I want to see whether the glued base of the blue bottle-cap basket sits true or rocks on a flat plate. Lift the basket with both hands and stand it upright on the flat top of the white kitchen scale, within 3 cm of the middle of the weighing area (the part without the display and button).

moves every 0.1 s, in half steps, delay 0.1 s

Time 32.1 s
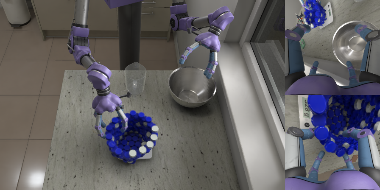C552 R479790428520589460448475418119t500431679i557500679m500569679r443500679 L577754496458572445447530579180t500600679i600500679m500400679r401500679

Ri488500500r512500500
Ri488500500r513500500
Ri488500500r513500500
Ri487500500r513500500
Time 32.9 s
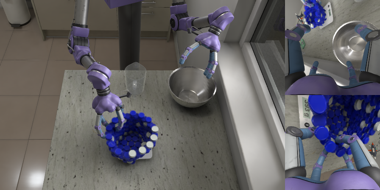C552 R479790428520589460448475418124t500427679i525500679m500570679r476500679 L577754496458572445447530579180t500600679i600500679m500400679r401500679

Rt500513499i489500493m500482498r511500493
Rt500511500i501500501m500500501r503500501
Rt500499500i504500502r499500503
Rt500504499i498500499m501491499r498500500
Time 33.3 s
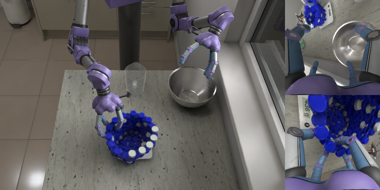C552 R479790428520589460448475418116t500433679i521501678m500568679r483500677 L577754496458572445447530579180t500600679i600500679m500400679r401500679

Rt500509498i487499492m500478496r508500493
Rt500518497i480500488m500472494r517500488
Rt500518497i481500489
Rm502476495
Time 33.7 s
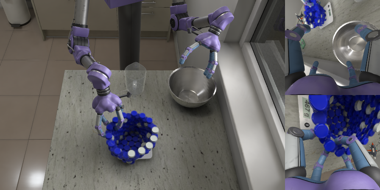C552 R479790428520589460448475418107t500436678i520499677m498563678r485499675 L577754496458572445447530579180t500600679i600500679m500400679r401500679

R503500505
R509500511
R511500516
R513500519
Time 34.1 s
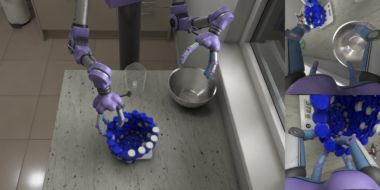C552 R480790430520589460447475419106t500437678i520499677m498563678r485499675 L577754496458572445447530579180t500600679i600500679m500400679r401500679

R510500514
hold
hold
Rt500512497m503477495r513502492
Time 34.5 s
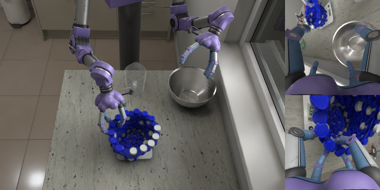C552 R481790432520589460447475419106t500437678i520499677m498563678r485498674 L577754496458572445447530579180t500600679i600500679m500400679r401500679

Rt500506499i491501495m502489498r506501496
Rt500499500i501500500m500501500r499500500
Rt500498500i502500500m500502500r497500500
Rt500496500i504500500m500504500r495500500
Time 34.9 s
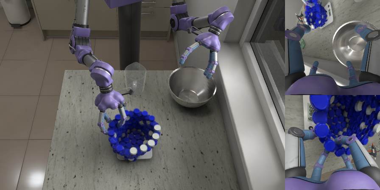C552 R481790432520589460448475419109t500436678i522499677m498564678r485498674 L577754496458572445447530579180t500600679i600500679m500400679r401500679

Rt500488500i520501500m501511500r479501502
Rt500475500i546501501m502523500r455501504
Rt500468500i559501501m502531500r438501504
Rt500473501i553501501m501531500r443501502
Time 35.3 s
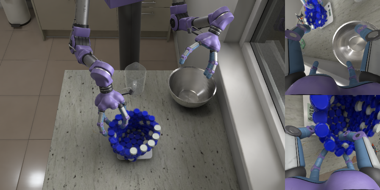C552 R481790432520589460448475418146t500416679i552499679m499581679r454499678 L577754496458572445447530579180t500600679i600500679m500400679r401500679

Rt500486501m501517500r463501500
Rt500497500m501503500
Rt500504499m500494500r494500499
Rt500508499m500491500
